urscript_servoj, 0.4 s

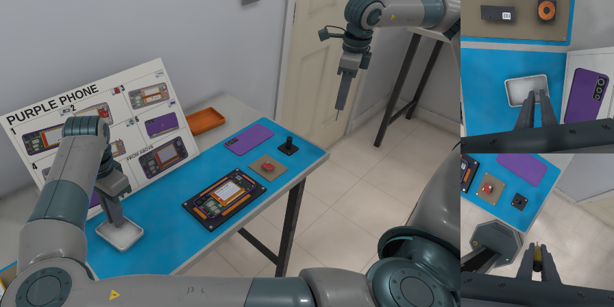R joints 115 58 -93 125 -69 97 -133, 461 -287 999, 0 0 -100, 36 -93 0, 14. L joints 95 51 -92 90 -87 92 -41, 649 363 876, 0 0 -100, 98 17 0, 12. Torso joints 584. Base. Camera 83 537 1545, 53 -53 -66, -70 -71 0
servoj([2.0054, 1.0076, -1.6207, 2.1791, -1.2035, 1.6969, -2.3253]) # right
rq_move(227) # right
servoj([1.6579, 0.8881, -1.6021, 1.5756, -1.5162, 1.6079, -0.7095]) # left
rq_move(230) # left
set_torso([0.584])
set_base([0.000, 0.000, 0.0000])

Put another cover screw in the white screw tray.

rq_move(255) # right
servoj([1.6831, 0.8426, -1.5749, 1.7250, -1.4851, 1.6379, -0.5535]) # left
rq_move(236) # left
